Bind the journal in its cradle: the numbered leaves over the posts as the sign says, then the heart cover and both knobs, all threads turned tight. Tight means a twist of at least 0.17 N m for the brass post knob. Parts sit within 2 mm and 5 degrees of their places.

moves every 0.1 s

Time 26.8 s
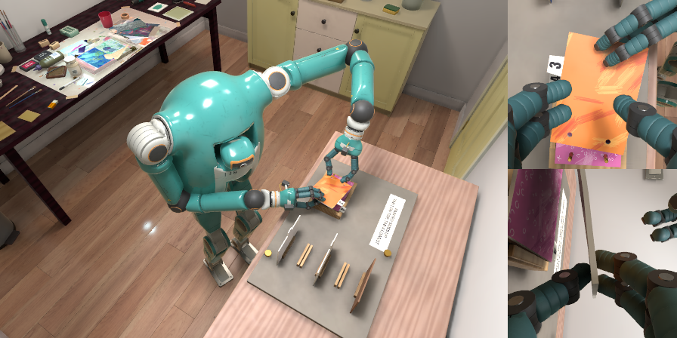C550 R557748427600503505503401511000t500492645i512507647m488508646e427765436 L569729438478590463415500552034t500526646i512475647m488475647e590670533

hold
hold
hold
R508498505498496501500
R517497510497492502500
R520498511497491503500
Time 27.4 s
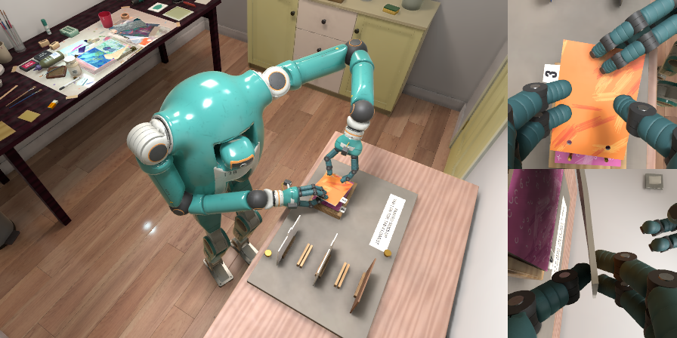C550 R560747429599505511503401513000t500492645i512507647m488508646e431765432 L569729439478590463415500552034t500526646i512475647m488475647e590670534

R518499510498491503500
R511502507
R504506502500498500500
R500507501
R500506500
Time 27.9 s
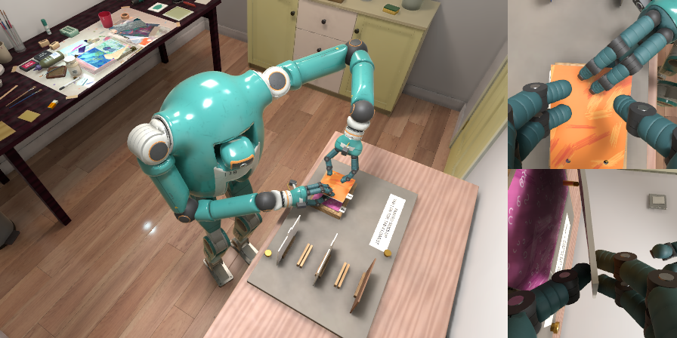C550 R565749433598507519504401515000t500492645i512507647m488508646e436764424 L569729439478590464415500552034t500526646i512475647m488475647e590670534

hold
hold
hold
R499500500499500501500
R499500500498501501500
hold
